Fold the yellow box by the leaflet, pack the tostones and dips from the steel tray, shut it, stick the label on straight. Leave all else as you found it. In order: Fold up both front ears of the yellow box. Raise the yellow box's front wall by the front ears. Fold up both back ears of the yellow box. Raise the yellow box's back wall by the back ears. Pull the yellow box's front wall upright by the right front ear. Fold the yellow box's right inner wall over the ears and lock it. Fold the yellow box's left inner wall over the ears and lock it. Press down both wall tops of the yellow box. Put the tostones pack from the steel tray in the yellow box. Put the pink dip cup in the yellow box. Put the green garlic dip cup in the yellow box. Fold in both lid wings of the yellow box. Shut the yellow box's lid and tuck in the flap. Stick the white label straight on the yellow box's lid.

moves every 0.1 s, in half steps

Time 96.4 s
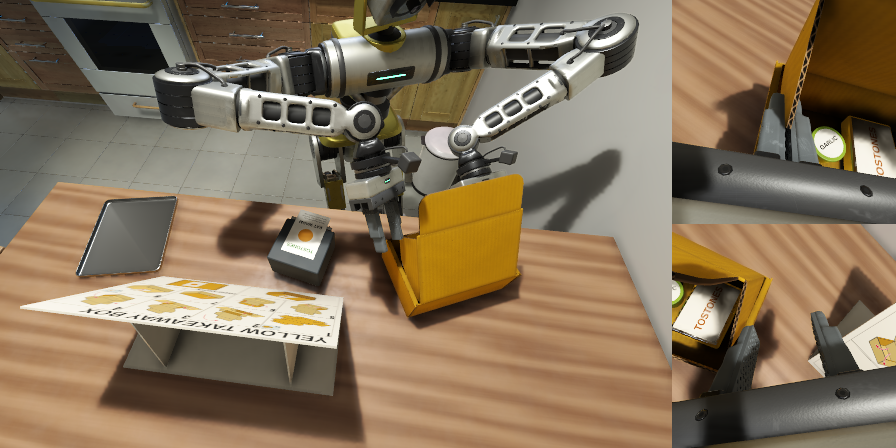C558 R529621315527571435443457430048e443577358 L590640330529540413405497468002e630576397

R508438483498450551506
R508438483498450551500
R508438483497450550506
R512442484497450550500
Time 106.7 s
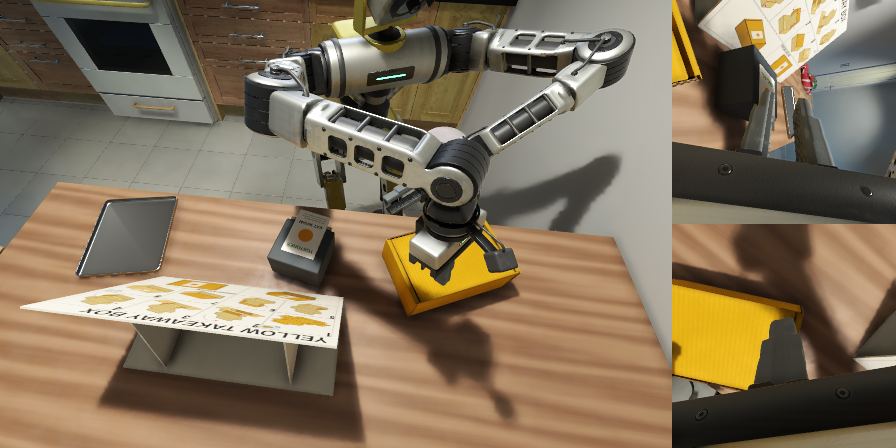C558 R548620297518596480425500434000e479575350 L527627341415517450463413533019e630581394

L383502538472506501500
L385504539469506501500e384494442
L386508541463504501500e376508448
L393510539463500501500e380520457
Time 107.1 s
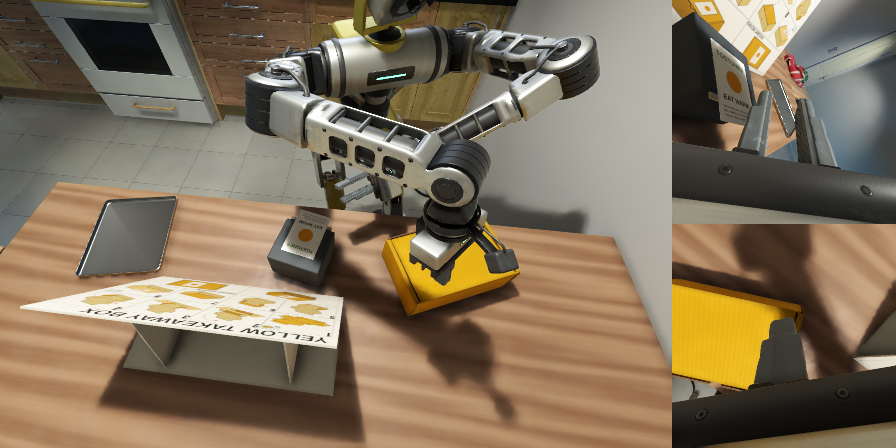C558 R548620297518596480425500434000e479575350 L502629349413505451465424554022e605579382

L433506527477500500500e425516478
L478500509
L500498500
hold
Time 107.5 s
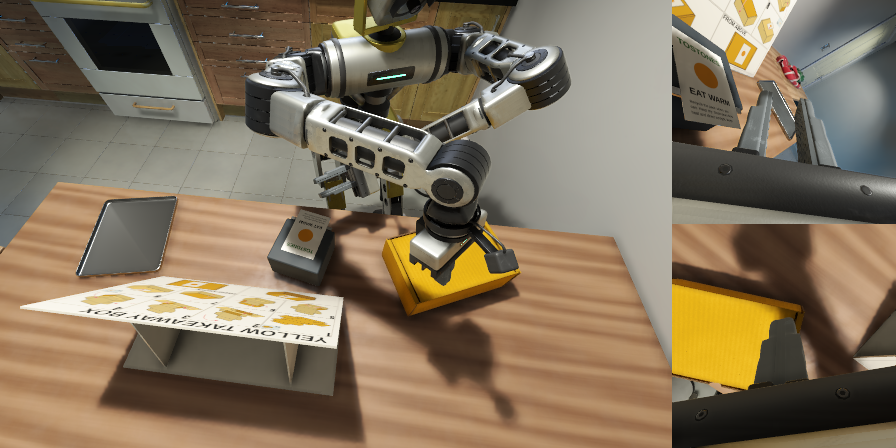C558 R548620297518596480425500434000e479575350 L493629353413500451465429562022e595581379

hold
hold
hold
R501498501
hold
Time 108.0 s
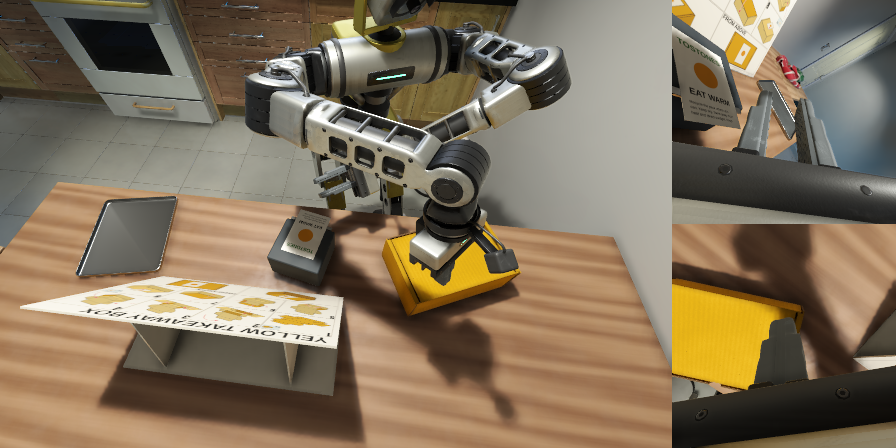C558 R548620297518596480425500434000e479575350 L493629353413500451465429561022e595581379

hold
hold
L500524503526500514500
L502548507552500530500e525578482
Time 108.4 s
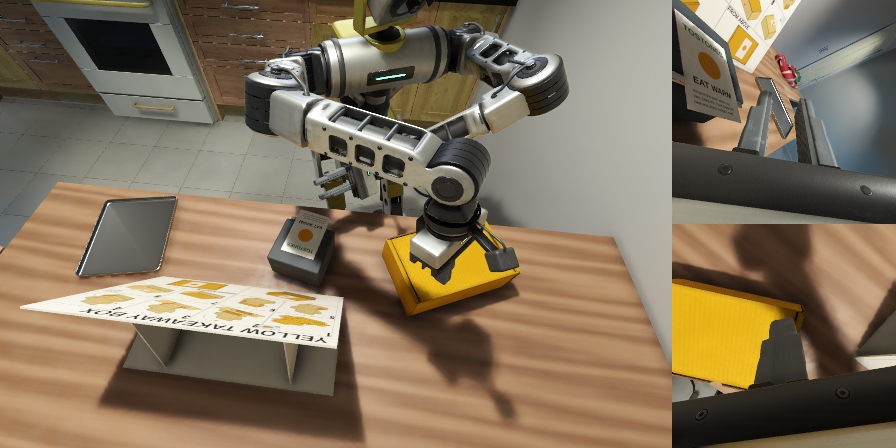C558 R548619297519596480425500434000e480575350 L493633353413500451470420552022e596584378

L502558510563500535500e528594485
L502556510563500535500e528596494
Re499502501 L500552508560502535500e527590501
L500546500554502530500
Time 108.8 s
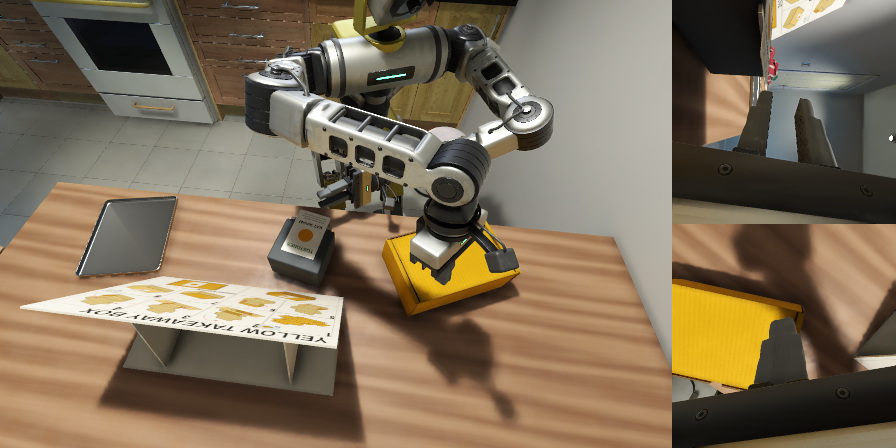C558 R548620297519596480425500434000e479575350 L494644355413500451495401510022e602604376

L495530487533500518500
L490516473
L488508466501500501500
L488504466500500500478
